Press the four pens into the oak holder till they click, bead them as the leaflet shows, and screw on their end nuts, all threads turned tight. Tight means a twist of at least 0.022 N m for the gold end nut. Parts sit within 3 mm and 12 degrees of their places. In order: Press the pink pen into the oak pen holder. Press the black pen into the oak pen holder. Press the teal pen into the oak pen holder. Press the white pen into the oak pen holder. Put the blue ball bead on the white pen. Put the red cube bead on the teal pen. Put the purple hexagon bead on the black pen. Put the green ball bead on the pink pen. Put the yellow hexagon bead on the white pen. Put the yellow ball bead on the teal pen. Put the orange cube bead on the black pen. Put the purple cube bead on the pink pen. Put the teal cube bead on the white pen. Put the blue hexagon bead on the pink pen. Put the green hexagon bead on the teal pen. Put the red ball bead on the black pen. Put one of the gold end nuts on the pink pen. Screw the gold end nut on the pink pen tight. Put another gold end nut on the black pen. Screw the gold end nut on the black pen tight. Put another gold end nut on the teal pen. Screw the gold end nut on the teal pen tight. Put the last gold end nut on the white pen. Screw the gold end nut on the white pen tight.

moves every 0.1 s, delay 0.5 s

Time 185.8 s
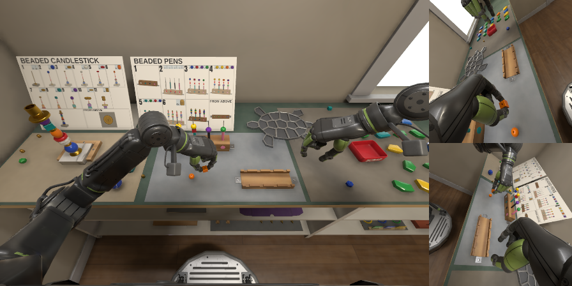C550 R569595320500600500406500535017t515524624i515570626m506543574r490540566l479539560e632544251 L493615325500600500406500466004t515468624i516441626m507456568r490460560l479460555e411600286 E500550

L501481538501494500500
L501489530501495499500
L500499516
L499505504
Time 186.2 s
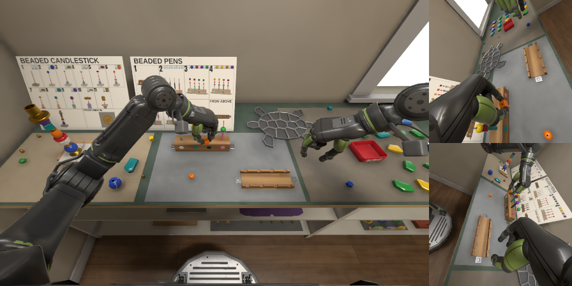C550 R569595320500600500406500535017t515524624i515570626m506543574r490540566l479539560e632544251 L493604344500600499409499458004t515468624i516441626m507456566r490459558l479460553e419591297 E500550

L498505499
hold
hold
hold
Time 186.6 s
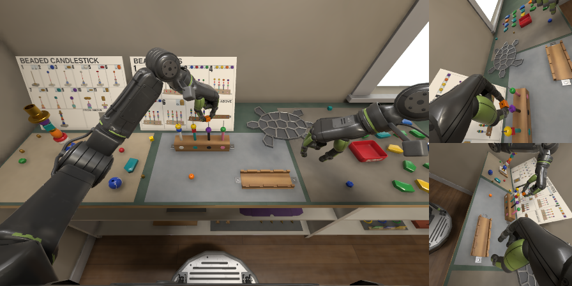C550 R569595320500600500406500535017t515524624i515570626m506543574r490540566l479539560e632544251 L494596361500600499413500451004t515468624i516441626m507455565r490459558l478459553e425582304 E500550

L500500499
L501501500
L501502500
L501501499
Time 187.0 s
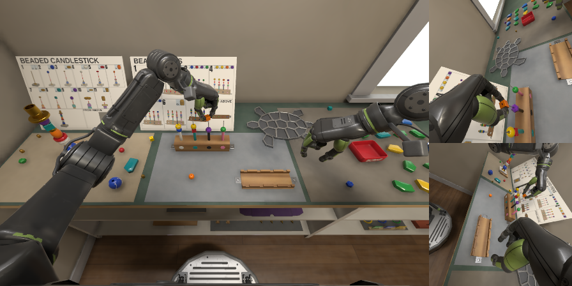C550 R569595320500600500406500535017t515524624i515570626m506543574r490540566l479539560e632544251 L494598363500600500413500450004t515468624i516441626m507455565r490459558l478459553e426583304 E500550

hold
hold
hold
L498501499
L498504499
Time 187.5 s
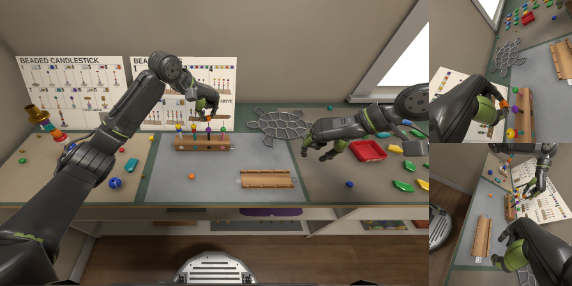C550 R569595320500600500406500535017t515524624i515570626m506543574r490540566l479539560e632544251 L495599363500600500413500450004t515468624i516441626m507455565r490459558l478459553e426583304 E500550

L498508499
L499512500
L499516500
L499518499
L499513499
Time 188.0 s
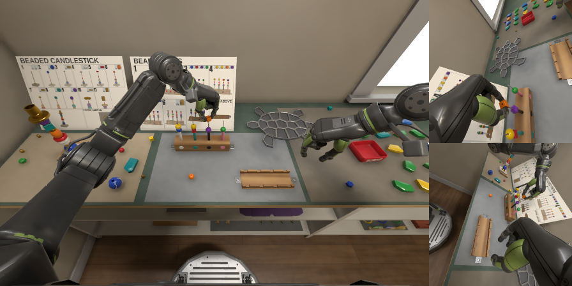C550 R569595320500600500406500535017t515524624i515570626m506543574r490540566l479539560e632544251 L495600363500600500413500450004t515468624i516441626m507455565r490459558l478459553e426583304 E500550

L499507499
L499502499
hold
hold
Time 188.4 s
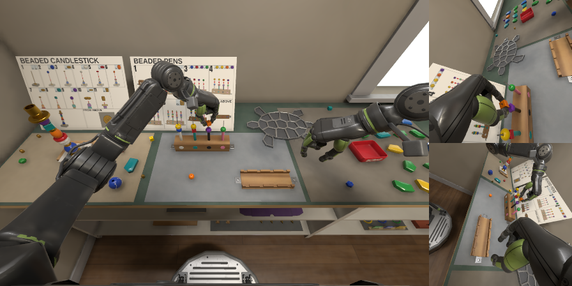C550 R569595320500600500406500535017t515524624i515570626m506543574r490540566l479539560e632544251 L495606363500600500413500450004t515468624i516441626m507455565r490459558l478459553e426586303 E500550

L499499499500498500500t500496499i500504499
L499499499500497500500t501500500i500501500
Lt500502500i500498500
Lt500504500i500496500
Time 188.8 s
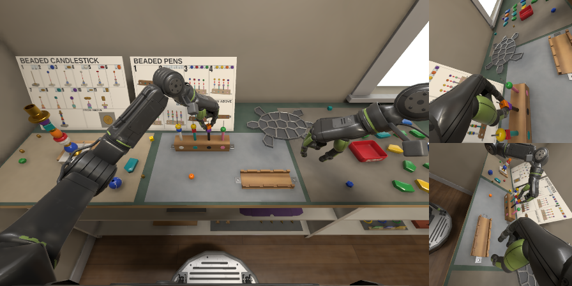C550 R569595320500600500406500535017t515524624i515570626m506543574r490540566l479539560e632544251 L495609363500600500413500450004t515468624i516441626m507455565r490459558l478459553e426588301 E500550

Lt499507500i499491499m500500502r500500502l500500502
Lt500506500m500502504r500500503l500501504
L499498499t500502500i499496500m500501503r500500504
L499490499500501500500t500499500m500502505r499500504l500500503
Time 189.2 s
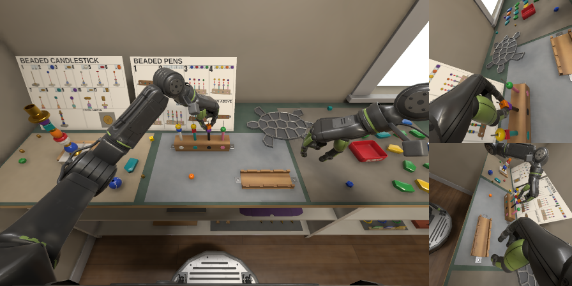C550 R569595320500600500406500535017t515524624i515570626m506543574r490540566l479539560e632544251 L495609363500600500415500448006t515469624i515440626m507455565r490459558l478459553e426588301 E500550

L499478498501502500500t500498500i500501500l500500502
L491467493501503500500m500501504
L481461486500503500500r500500502l500500501
L470466480500502500500m499499502l501500501
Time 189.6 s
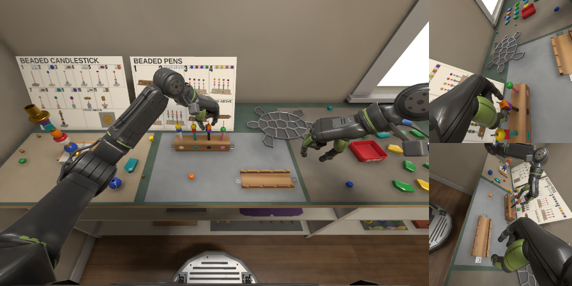C550 R569595320500600500406500535017t515524624i515570626m506543574r490540566l479539560e632544251 L495609363500600500415500448016t515475624i515432625m507456567r490459560l478460555e426588301 E500550

L461476474499503500500
L457482471499504500500r500501501
L456484471500504500500m500499501l500501501
L456488470499503500500m500499501r500501501
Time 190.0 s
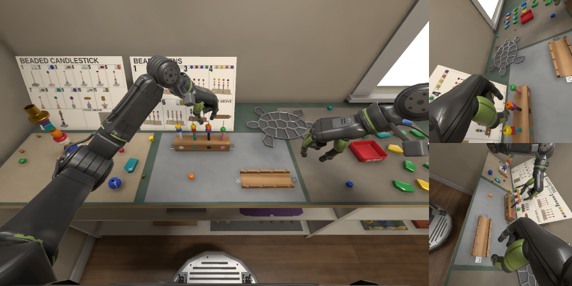C550 R569595320500600500406500535017t515524624i515570626m506543574r490540566l479539560e631544251 L492599361500600501413500451013t515473624i515433626m507458572r490459563l478460558e424585303 E500550

L455493470499503500500
L455499470499504500500
L455505470499504501500
L456510471499504501500
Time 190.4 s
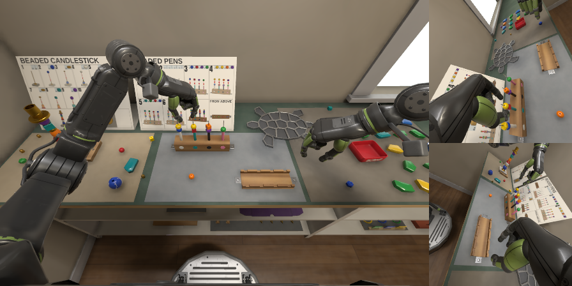C550 R569595320500600500406500535017t515524624i515570626m506543574r490540566l479539560e632544251 L476588350500600501411501455013t515473624i515433626m506457573r490459565l479460559e412582299 E500550

L456514471499504500500
L458516472500503500500
L461515473500503500500
L470511479499503500500
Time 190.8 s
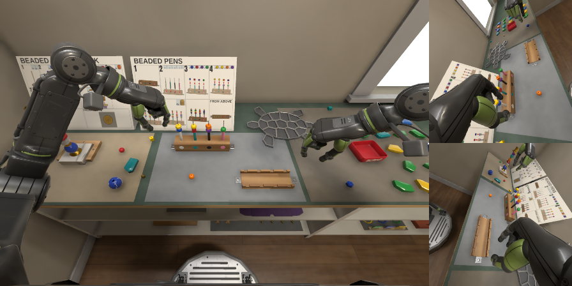C550 R569595320500600500406500535017t515524624i515570626m506543574r490540566l479539560e632544251 L456586338500600501409500459014t515473624i515433626m506456574r490460566l478461560e396583288 E500550

L480507487
L490504494
hold
L500499499
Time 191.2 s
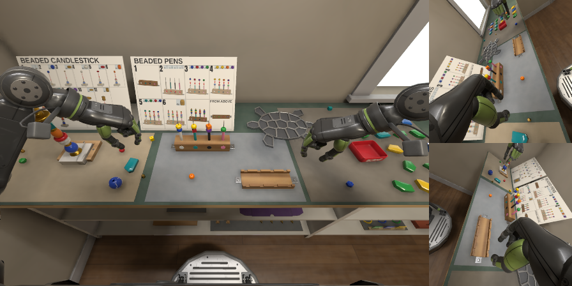C550 R569595320500600500406500535017t515524624i515570626m506543574r490540566l479539560e632544251 L438592326500600501407500464014t515473624i515433626m506456574r490460566l478461560e382583269 E500550

hold
hold
B499498502
B497493505
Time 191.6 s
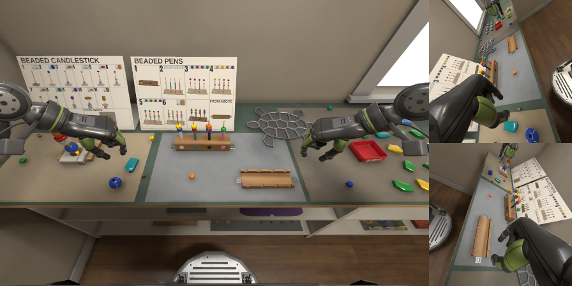C550 R569595321500600500406500535017t515524624i515570626m506543574r490540566l479539560e632544252 L430595321500600500406500466014t515473624i515433626m506456574r490460566l478461560e376582258 E500550

B494486510
B492479514
B490473518
B488468522
B486463526
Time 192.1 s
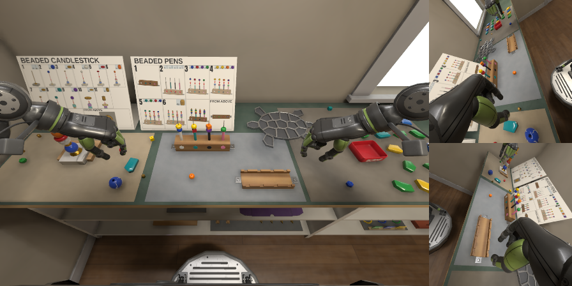C550 R569595320500600500406500535017t515524624i515570626m506543574r490540566l479539560e632544251 L430595321500600500406500466014t515473624i515433626m506456574r490460566l478461560e376581258 E500550

B484458530
B482453533
B481449536
B480445539
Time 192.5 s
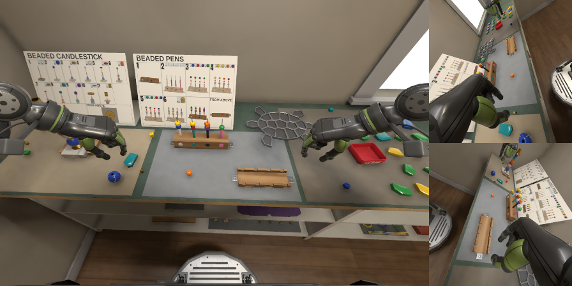C550 R570595320500600500406500535017t515524624i515570626m506543574r490540566l479539560e633544251 L431595321500600500406500466014t515473624i515433626m506456574r490460566l478461560e377581258 E500550

B478441541
B477439543
B477436545
B477434546
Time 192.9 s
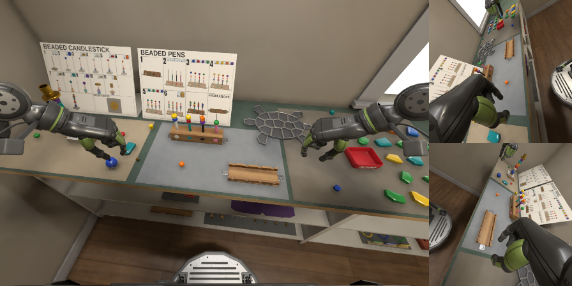C550 R570595320501600500406501535017t515524624i515570626m506543574r490540566l479539560e633544251 L431595321500600500406500466014t515473624i515433626m506456574r490460566l478461560e377581258 E500550

B476434546
B476434547
B476433547
B476433546
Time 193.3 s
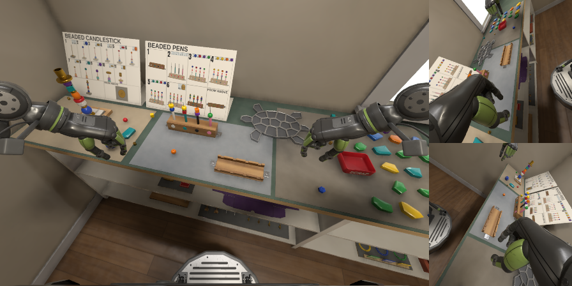C550 R569595321500600500406500535017t515524624i515570626m506543574r490540566l479539560e632544252 L430595321500600500406500466014t515473624i515433626m506456574r490460566l478461560e376582258 E500550

B477435545
B477437544
B478440542
B479443540
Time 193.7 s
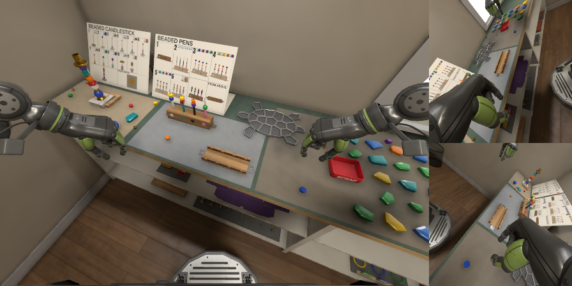C550 R569595321500600500406500535017t515524624i515570626m506543574r490540566l479539560e632544252 L430595321500600500406500466014t515473624i515433626m506456574r490460566l478461560e376582258 E500550

B480447538
B482450535
B483455532
B485459529
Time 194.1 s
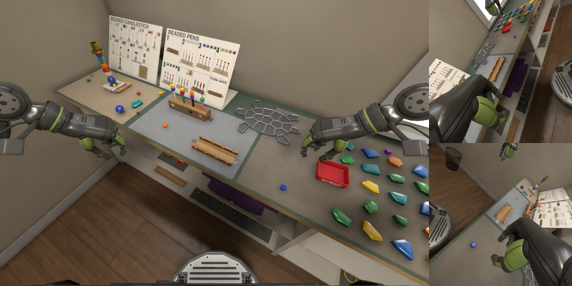C550 R569595321500600500406500535017t515524624i515570626m506543574r490540566l479539560e632544252 L430595321500600500406500466014t515473624i515433626m506456574r490460566l478461560e376582258 E500550

B487465525
B489471521
B490476517
B492482512
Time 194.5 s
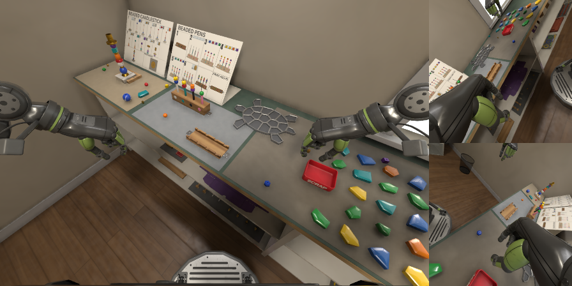C550 R569595321500600500406500535017t515524624i515570626m506543574r490540566l479539560e632544252 L430595321500600500406500466014t515473624i515433626m506456574r490460566l478461560e376582258 E500550

B495489508
B498495504
hold
hold
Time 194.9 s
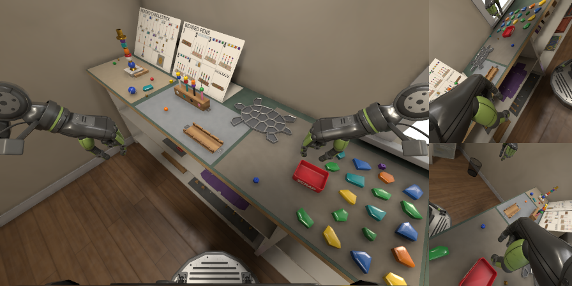C550 R569595321500600500406500535017t515524624i515570626m506543574r490540566l479539560e631544252 L430595321500600500406500466014t515473624i515433626m506456574r490460566l478461560e375582258 E500550

hold
hold
hold
R511502500501501500500t500501500i500499500
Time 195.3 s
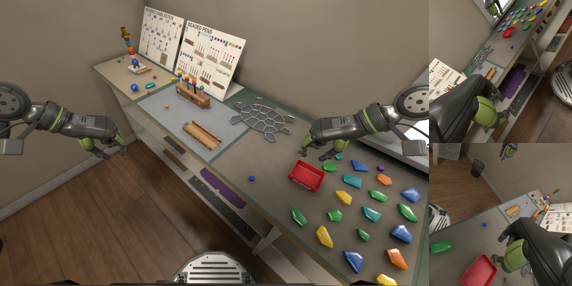C550 R569595321500600500406500535017t515524624i515570626m506543574r490540566l479539560e631544252 L430595321500600500406500466014t515473624i515433626m506456574r490460566l478461560e375582258 E500550

R523506501502503499500
R536510503503504498500
R546513504504505498500
R551514504504505498500
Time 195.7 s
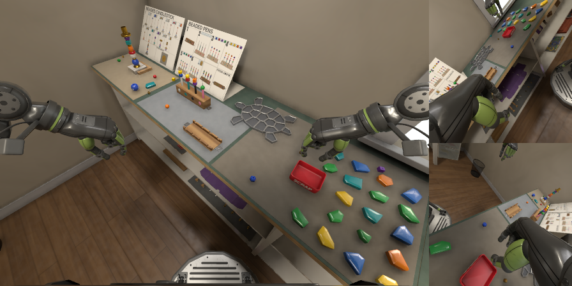C550 R569595320500600500406500535017t515524624i515570626m506543574r490540566l479539560e632544251 L430595321500600500406500466014t515473624i515433626m506456574r490460566l478461560e376582258 E500550

R551514504504505498500
R550514504503506498500
R550514505503506497500
R549514505504505497500
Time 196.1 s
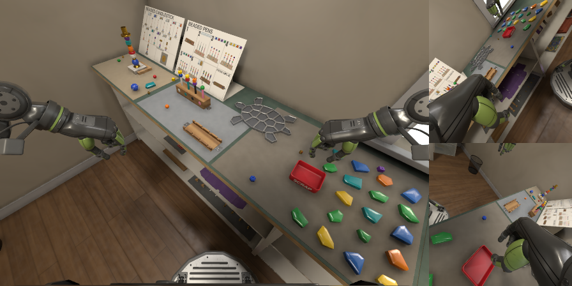C550 R579598322502600502408501538016t515525624i515569626m506543574r490540566l479539560e633546246 L430595321500600500406500466014t515473624i515433626m506456574r490460566l478461560e376582258 E500550

R549514504504505497500
R550514504504506497500
R550515505504506498500
R549515505504505498500
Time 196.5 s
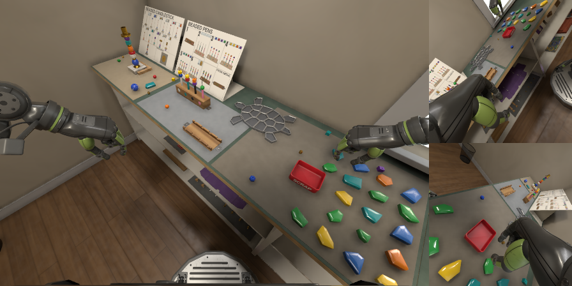C550 R601604324504600508411500546016t515525624i515569626m506543574r490540566l479539560e634549239 L430595321500600500406500466014t515473624i515433626m506456574r490460566l478461560e376582258 E500550

R549514505504505497500
R548516505504506497500
R545518505504506497500
R530520505
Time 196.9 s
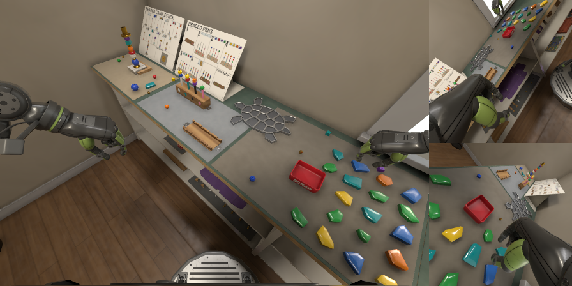C550 R624611326509599513415501553016t515525624i515569626m506543574r490540566l479539560e634550237 L430595321500600500406500466014t515473624i515433626m506456574r490460566l478461560e376582258 E500550

R515520504
R505515503
R501509501
R499504500
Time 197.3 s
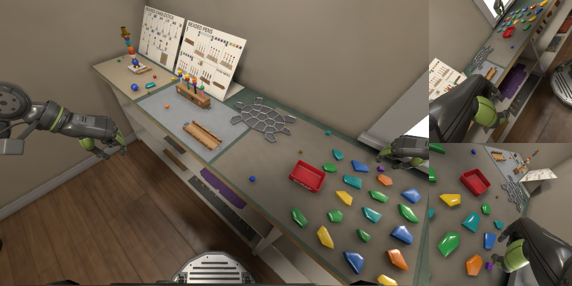C550 R646618329513598517420500560016t515525624i515569626m506543574r490540566l479539560e633550243 L430595321500600500406500466014t515473624i515433626m506456574r490460566l478461560e376582258 E500550

hold
hold
hold
R498501502500501500500
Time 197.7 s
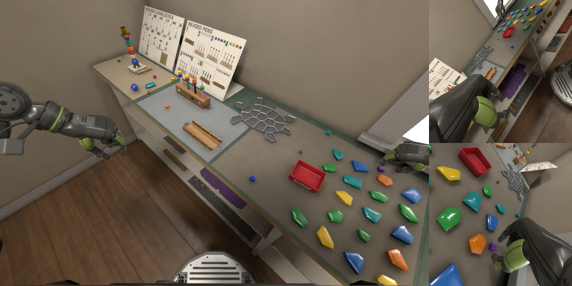C550 R655627331515597519422500562016t515525624i515569626m506543574r490540566l479539560e632552252 L430595321500600500406500466014t515473624i515433626m506456574r490460566l478461560e376581258 E500550

R496504505500502500500
R497509506
R499512505
R500510503e497510506
R500506501
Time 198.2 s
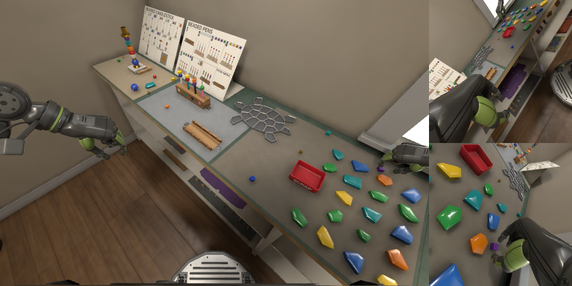C550 R655629331515597519422500562016t515525624i515569626m506543574r490540566l479539560e632553253 L430595321500600500406500466014t515473624i515433626m506456574r490460566l478461560e376582258 E500550

hold
Ri500499500
hold
hold
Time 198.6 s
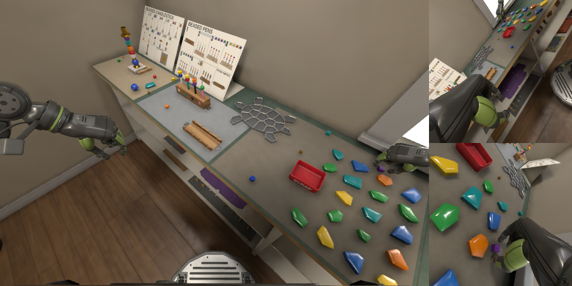C550 R655633334515597519423500564016t515525624i515569626m506543574r490540566l479539560e631554256 L430595321500600500406500466014t515473624i515433626m506456574r490460566l478461560e376582258 E500550

Rt500505500i500494500
hold
Rt500505500i500493500
Rt500504500i501492499
Rt500504500i501492499
Rt500504500i501493500
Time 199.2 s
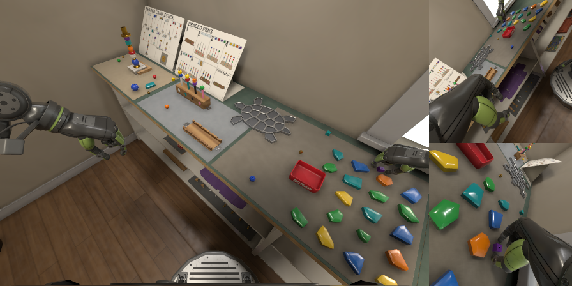C550 R655635334515597519423500564016t515525624i515569626m506543574r490540566l479539560e630557257 L430595321500600500406500466014t515473624i515433626m506456574r490460566l478461560e376582258 E500550

Rt500502499i500497499
Rt501507498i501493498m500500498r500500498l500501498
Ri501493497m500500497r500500497l501500497
Rt500509498i501491498l501500497
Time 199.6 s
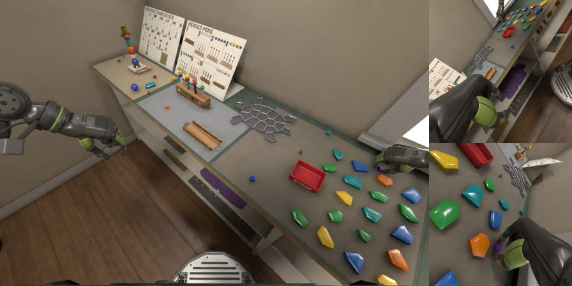C550 R655634334515597519423500564007t515530624i515563626m506543574r490540566l479539560e630557257 L430595321500600500406500466014t515473624i515433626m506456574r490460566l478461560e376582258 E500550

Rm500500497r500500497l501501497
Rm500500497r500500497l501500498
Rt500508498i501492497m500500497l500500498
R499495499m500500497r500500497l500500498
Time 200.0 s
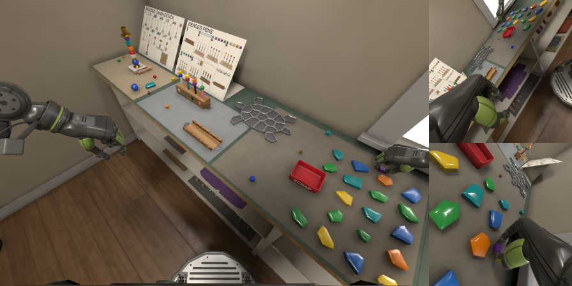C550 R655634334515597519423500564005t515531624i516560626m506544574r490540565l479539559e630557257 L430595321500600500406500466014t515473624i515433626m506456574r490460566l478461560e376582258 E500550

R497486497
R495474495t500507498i501493498m500500497r500501498l500501498
R494465493t500505499i501495499r500502499l500501499
R494466493m500500499r500502500l500501500
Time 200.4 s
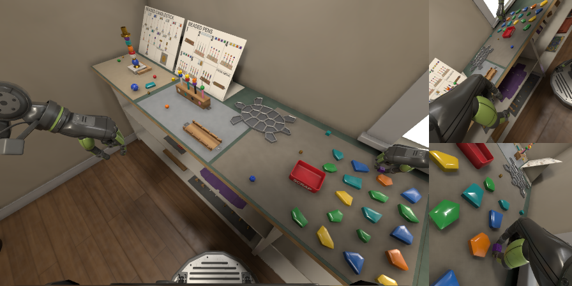C550 R655634334515597519423500564004t515532624i516559626m506544570r490540562l479540555e630557257 L430595321500600500406500466014t515473624i515433626m506456574r490460566l478461560e376582258 E500550

R496475496m500500501r500501501l500500501
R498485498
hold
hold
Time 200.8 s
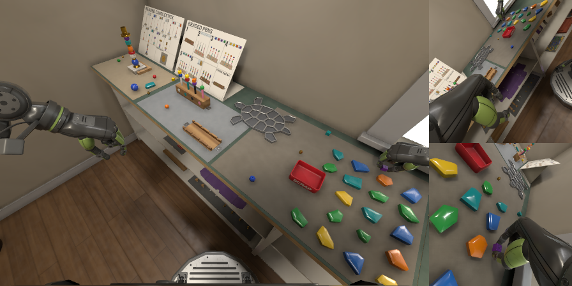C550 R654629333515597519423500564004t515532624i516559626m506544567r490540559l479540553e631554252 L430595321500600500406500466014t515473624i515433626m506456574r490460566l478461560e376581258 E500550

hold
hold
B502502500
B509509500
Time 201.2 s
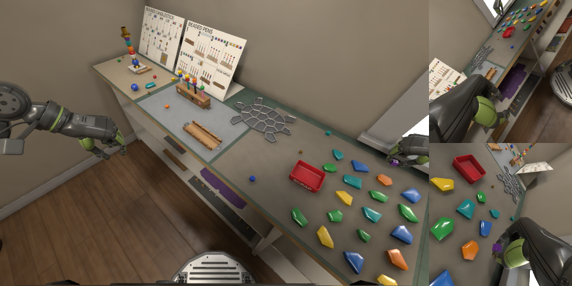C550 R653618332515597519423500564005t515532625i516560626m506544567r490542559l478541554e633551246 L430595321500600500406500466014t515473624i515433626m506456574r490460566l478461560e376582258 E500550

B518518501
B526526501
B533533502
B539539502
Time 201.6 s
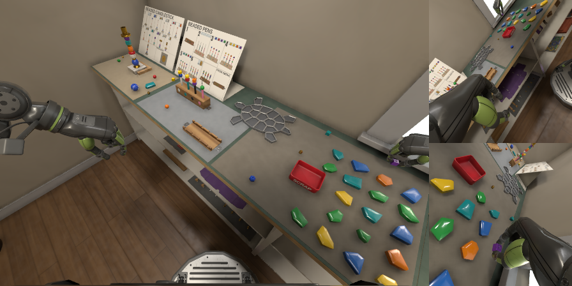C550 R653618331515597519423500564005t515532625i516560626m506544567r490542559l478540554e633551246 L430595321500600500406500466014t515473624i515433626m506456574r490460566l478461560e376582258 E500550

R499499501 B543543502
B544544502
B543543502
B540540502
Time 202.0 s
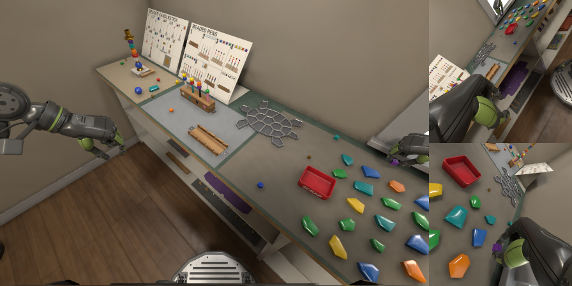C550 R652618332515597519423500564005t515532625i516560626m506544567r490542559l478540554e634551245 L429595321500600500406500466014t515473624i515433626m506456574r490460566l478461560e376582257 E500550

B536535502
B530529502
B522522501
B514514500
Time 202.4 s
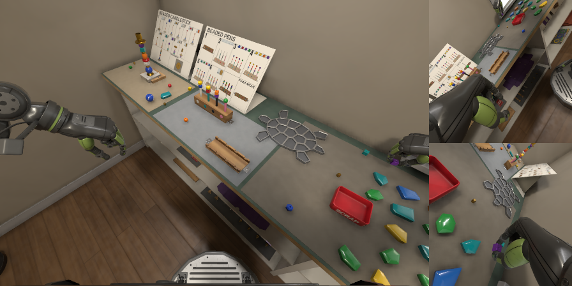C550 R652618332515597519423500564005t515532625i516560626m506544567r490542559l478540554e636551243 L430595321500600500406500466014t515473624i515433626m506456574r490460566l478461560e378581255 E500550

hold
hold
hold
hold
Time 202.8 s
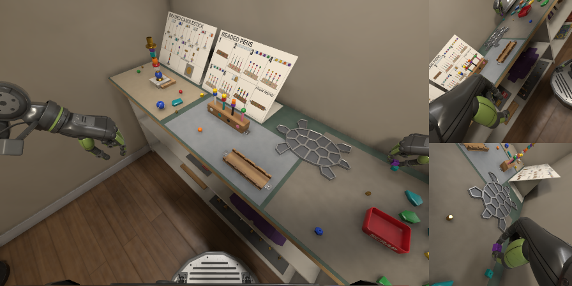C551 R653618331516597518423500564005t515532625i516560626m506544567r490542559l478540554e635551244 L431595320500600500406500466014t515473624i515433626m506456574r490460566l478461560e378581255 E500550

hold
hold
hold
hold
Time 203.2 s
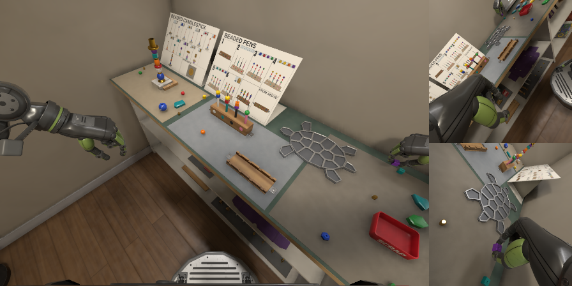C550 R653618331515597519423500564005t515532625i516560626m506544567r490542559l478540554e633551246 L430595320500600500406500466014t515473624i515433626m506456574r490460566l478461560e376581258 E500550

hold
R489496504
R477493510500499500500
R464490516500497500500
